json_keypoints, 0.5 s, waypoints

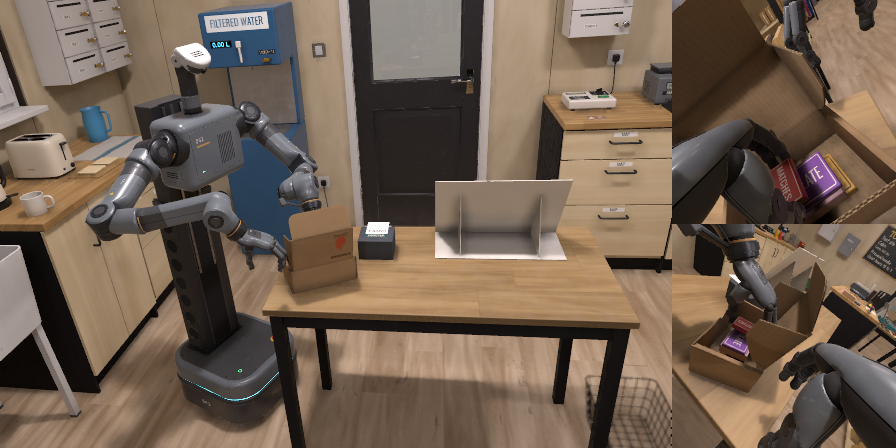R 536 -262 946, -6 8 -99, 78 62 0, 68, tips 17 4 124, 27 89 125, 6 89 125, -16 89 121. L 573 -65 891, 0 0 -100, -77 64 0, 50, tips 16 -14 123, 27 -79 125, 6 -80 124, -15 -75 121. Base. Camera 1503 -1241 1725, -52 73 -44, 83 54 -8
{"right": {"points": [542.8, -271.3, 1065.0, 501.1, -289.1, 945.5, 570.1, -234.1, 945.8], "thumb": [16.9, 4.1, 123.7], "index": [27.4, 88.6, 124.6], "middle": [5.6, 89.0, 124.6], "ring": [-16.3, 88.8, 121.2]}, "left": {"points": [573.3, -64.6, 1010.6, 545.9, -42.5, 890.7, 599.6, -86.9, 890.5], "thumb": [16.2, -13.8, 123.4], "index": [26.5, -79.5, 124.7], "middle": [5.6, -80.4, 124.3], "ring": [-15.1, -75.2, 121.4]}, "base": [0.0, 0.0, 0.000]}

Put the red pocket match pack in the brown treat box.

{"right": {"points": [542.6, -271.2, 1065.1, 500.8, -289.1, 945.6, 570.0, -233.9, 945.9], "thumb": [17.0, 4.1, 123.7], "index": [27.1, 88.5, 124.6], "middle": [5.6, 88.9, 124.5], "ring": [-15.9, 89.0, 121.2]}, "left": {"points": [574.2, -65.9, 989.4, 552.9, -48.8, 869.4, 595.2, -83.7, 869.4], "thumb": [17.3, -26.0, 122.0], "index": [25.6, -71.9, 124.2], "middle": [5.6, -76.2, 123.4], "ring": [-15.4, -75.6, 121.4]}}
